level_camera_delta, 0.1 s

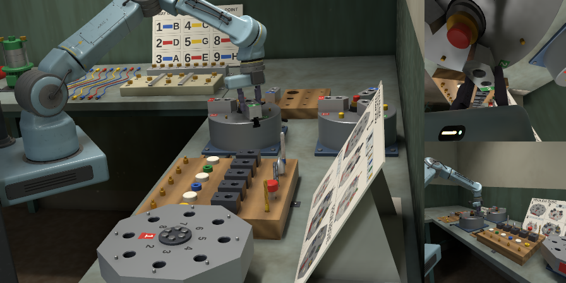R 78 495 1613, 5 99 -16, 96 0 27, 35. Base. Camera 622, -3 35 94, 100 9 0

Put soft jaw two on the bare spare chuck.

R500502500500500500465 B500500500
